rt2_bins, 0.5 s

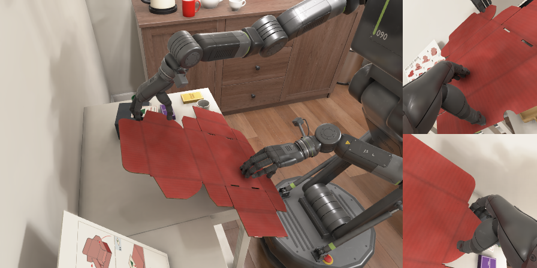R 697 -115 936, -4 0 -100, 99 -16 -4, 70, tips 15 6 125, 21 91 126, 4 90 126, -12 90 122, -28 91 109. L 425 50 792, 56 0 -83, -83 0 -56, 96, tips 15 10 123, 21 -103 125, 4 -103 126, -12 -104 122, -28 -101 104. Base. Camera 736 518 1444, -20 -71 -68, -96 27 0

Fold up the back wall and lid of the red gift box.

0 117 126 130 127 126 138 117 128 142 127 128 122 128 128 124 127 128 125 128 129 126 128 125 129 127 129 165 129 0 128 128 128 128 128 128 127 128 128 128 128 128 128 128 128 128 128 128
